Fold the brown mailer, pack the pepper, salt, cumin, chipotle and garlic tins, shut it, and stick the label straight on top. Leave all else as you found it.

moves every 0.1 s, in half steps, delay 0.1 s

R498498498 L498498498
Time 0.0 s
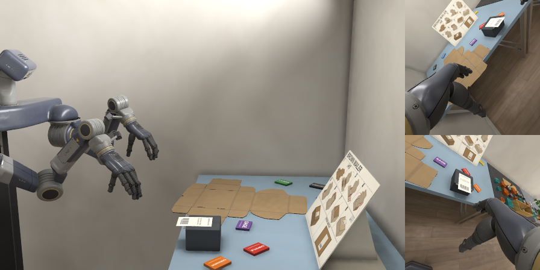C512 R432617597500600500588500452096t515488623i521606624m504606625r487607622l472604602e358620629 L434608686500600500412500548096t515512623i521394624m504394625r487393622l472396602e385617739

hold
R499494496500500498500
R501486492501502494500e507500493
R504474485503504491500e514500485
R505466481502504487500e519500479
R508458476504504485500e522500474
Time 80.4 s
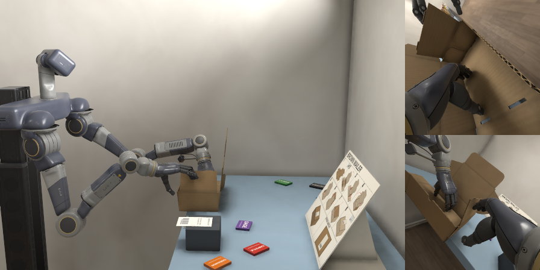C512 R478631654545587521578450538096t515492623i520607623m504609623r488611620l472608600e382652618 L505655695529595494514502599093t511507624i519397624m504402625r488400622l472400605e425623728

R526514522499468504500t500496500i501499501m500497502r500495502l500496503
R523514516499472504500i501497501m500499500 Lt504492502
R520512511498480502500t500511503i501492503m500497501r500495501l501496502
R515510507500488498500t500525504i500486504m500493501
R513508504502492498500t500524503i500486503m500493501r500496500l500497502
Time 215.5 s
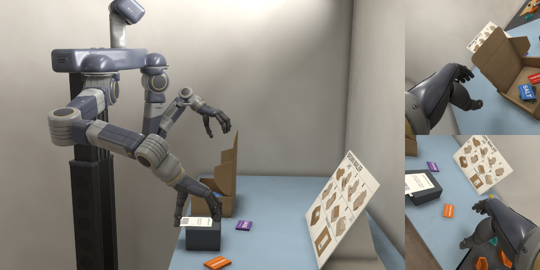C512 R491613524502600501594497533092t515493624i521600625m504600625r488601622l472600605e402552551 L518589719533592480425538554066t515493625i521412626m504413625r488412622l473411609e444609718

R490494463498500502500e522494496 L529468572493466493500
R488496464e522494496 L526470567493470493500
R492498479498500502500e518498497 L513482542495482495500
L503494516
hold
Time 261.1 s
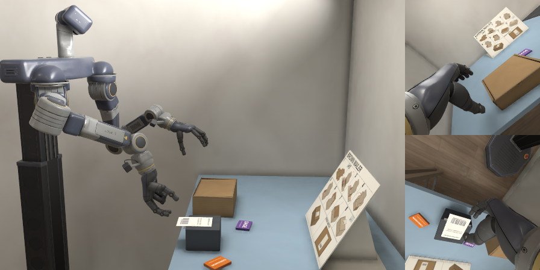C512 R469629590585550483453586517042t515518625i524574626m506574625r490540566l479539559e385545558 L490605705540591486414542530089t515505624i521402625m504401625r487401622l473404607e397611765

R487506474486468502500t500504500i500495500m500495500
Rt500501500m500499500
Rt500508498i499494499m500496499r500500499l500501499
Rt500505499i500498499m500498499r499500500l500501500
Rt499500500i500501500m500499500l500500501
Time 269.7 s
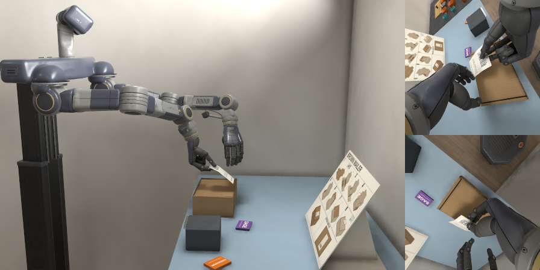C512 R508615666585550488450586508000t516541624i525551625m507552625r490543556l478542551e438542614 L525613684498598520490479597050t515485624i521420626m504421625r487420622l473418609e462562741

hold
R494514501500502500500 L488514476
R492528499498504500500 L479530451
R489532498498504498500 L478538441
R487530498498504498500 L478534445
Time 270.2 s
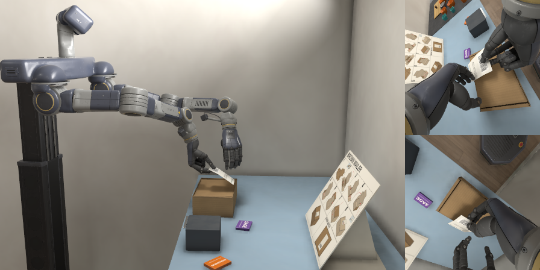C512 R507619666585550485450586508000t516541624i525551625m507551625r490543556l478542551e439545615 L523618678498598520490479597050t515485624i521420626m504421625r487420622l473418609e461565737

R482530503 L484520466
R480528503 L492504489500500500500
R480528503
R482528501 L496500503
R482528501e501512506 L494518501
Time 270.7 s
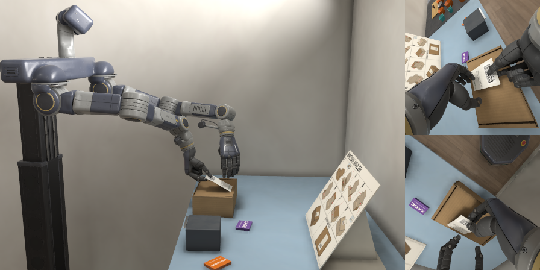C512 R503627667585550484451587508000t516541624i525551625m507551625r490543556l478542551e439549616 L520621672498598521490479597050t515485624i521420626m504421625r487420622l473418609e461566734

R482526501e501510506 L492538499e497510494
R488514502 L490546502
R494504499 L492542501
L492534501
L494524499
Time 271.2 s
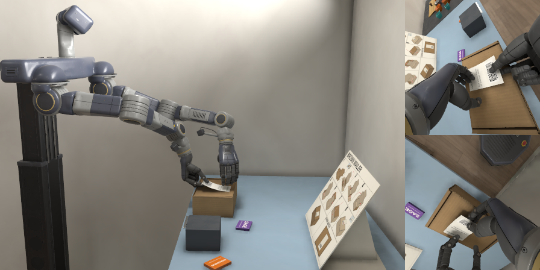C512 R501632667585550484451587508000t516541624i525551625m507552625r490543556l478542551e439550616 L519632672498598521490479597050t515485624i521420626m504421625r487420622l473418609e459570734

Rt503517493i497493497 L496512501
L496510503
L496508503
Li500497500
Lm499498501
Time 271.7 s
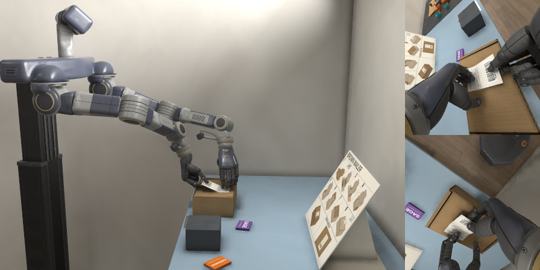C512 R501632667585550484451587508000t516541624i524551625m507551625r490543556l478542551e439551616 L519633672498598520490480598048t515485624i521423625m504422625r487420622l473418609e459571733

hold
Li500496501
Rt502513495i498494498m499495498 Lm500497501
Rt501504498i499498499m500498499 Li501495501
Rt500499500i500501500m500501500
Rt500498500i500502500m500502500
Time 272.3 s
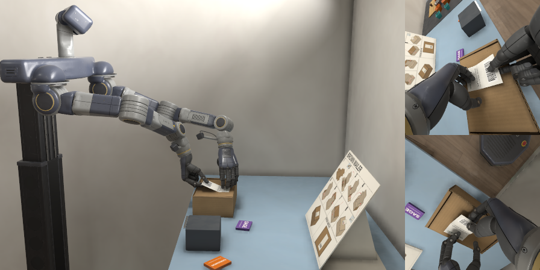C512 R501632667585550484451587508000t516539624i524552625m507552625r490543556l478542551e439551616 L519633672498598519490481598049t515485624i521422625m504421625r487420622l473418609e459571733

Rt500497500i500504500m500503500 Li500495500
Rt500496500i500505500m500504500 Li500494500m499497501
Rt500495500i501510500m500509500r500498504l501498503
Ri500508500m500509500l500499503
R496502501t500497500i500504500m500510500r500498506l500499504
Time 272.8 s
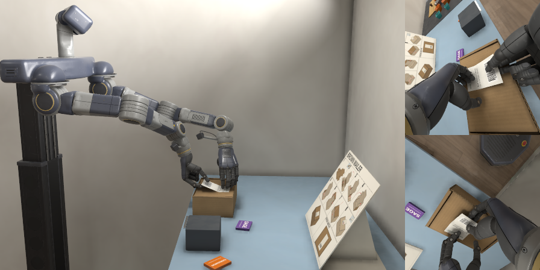C512 R501631667585550484451587508010t516534624i524562625m507557624r490541559l478541553e439550616 L519633672498598519490480598049t515485624i521422625m504421625r487420622l473418609e459571733

Rm499509501l500499502 Li500494500
Ri500499500m499509501r500500504l500500502 L496506501m500497501
Rm499509502r500500502l500500502 L492496501
Rm500510502r500500502 L486486502
Rm500511503r500500502l500500502 L474488504i500499500
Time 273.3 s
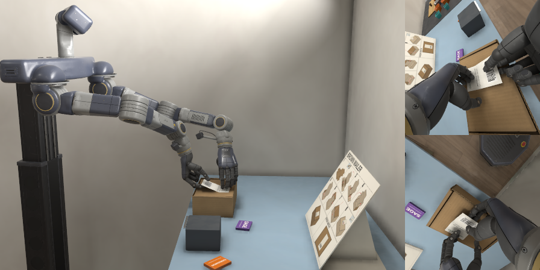C512 R501631667585550484450586508012t516533624i524562625m506558623r490541564l478540557e439550616 L518632672498598520490480597053t515485624i521416625m504418626r487420622l473418609e459571735

L463496506i500504500m500501500
Rm500512503 L473510507m500502499
Rm500512503l501499502 L489518504
Rm500511503 L496514501i500502500
Rl501499501 L496512503
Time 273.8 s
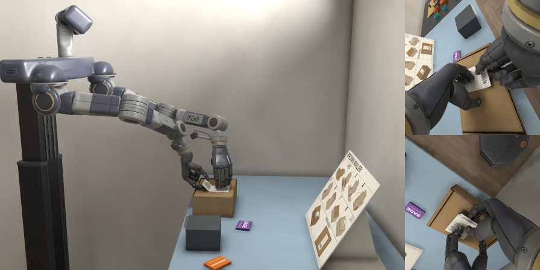C512 R501631667585550484450586508014t516533624i524562625m506562625r490541566l479539560e439550616 L513633673498598520490480597051t515486624i520420625m504420625r487420622l473418609e457574740

hold
Li501501501
Rm500509501
hold
Rm500508501
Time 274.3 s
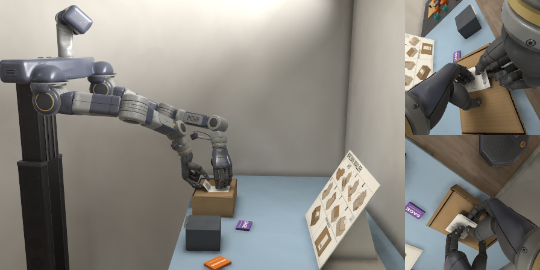C512 R501631667585551484450586508015t516532624i524562625m506562626r490541566l479539560e439550616 L513633673498598519490481598050t515486624i521421625m504420625r487420622l473418609e457574740

hold
hold
Li501500500
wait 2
R493508495
R490508490
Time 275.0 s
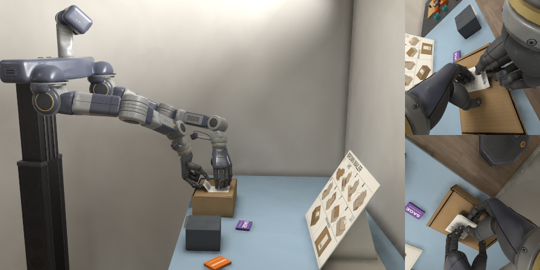C512 R501631667585550484450586508014t516532624i524562625m506561625r490541566l479539560e438550615 L513633673498598519490481598050t515486624i521421625m504420625r487420622l473418609e457574740

R484508489 Lm500501501
R480508489
R476508492m501510503 L498508502
R475508494
R472504493
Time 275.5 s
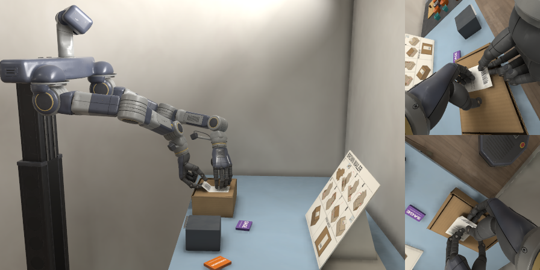C512 R497631665585550485451587509014t516532624i524562625m506560625r490541566l479539560e438550612 L513633673498598519490481598049t515486624i521421625m504421625r487420622l473418609e457574740

R469500487m501511503
R468492481 Li500499501m501499501
R470488477m501506501
R483488485m500496499e495486483 Li500498500
Rm500492498e500492498 Lm500498500
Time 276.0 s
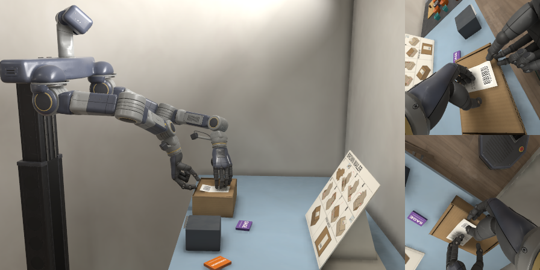C512 R489629661585550484451587508018t516532624i524562625m507570627r490541566l479539560e436547607 L513633673498598519490481598049t515486624i522422626m504422626r487420622l473418609e457574740

R500498500m499493498 Li499498500
R498500500
R497496494 L497506505i499497500m500497500
R495480462m500499500 L492496503
R494462430 L487486504
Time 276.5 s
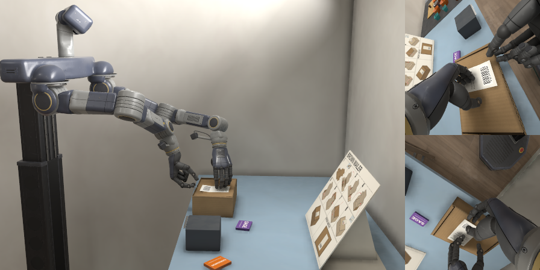C512 R489628660585550484451587508015t516532624i524562625m506562625r490541566l479539560e435545604 L513633673498598520490480598051t515486624i521420625m504420625r487420622l473418609e457574740

R491452414e467458427 L470486503i501500500m500500501e498500523
R489450413e461454430 L458496503i500501500m500501500e493506530
R489450415e456458435 L468510503i500502500m500502500
R492452416 L489518504
R494454416 L498514502
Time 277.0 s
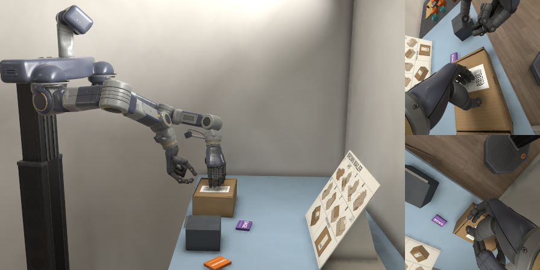C512 R487615637585550484451587508014t516532624i524562625m506561625r490541566l479539560e424533584 L506633674498598521490479597050t515486624i521420625m504420625r487420622l473418609e456576746

R494456420
R497472450
hold
Li500498500m499498500
hold
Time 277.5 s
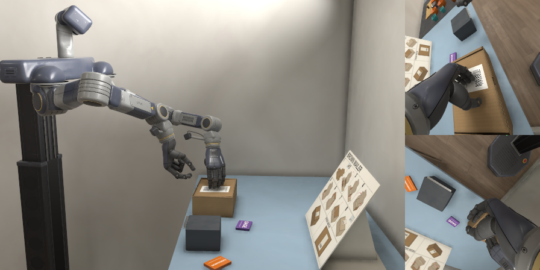C512 R486608624585550484451587508014t516532624i524562625m506561625r490541566l479539560e416529577 L506633674498598520490480597049t515486624i521422625m504422625r487420622l473418609e455576746

Li500498501
R498500500 L498504502m500498501
L494494503
L489486504i500498500
L472486505
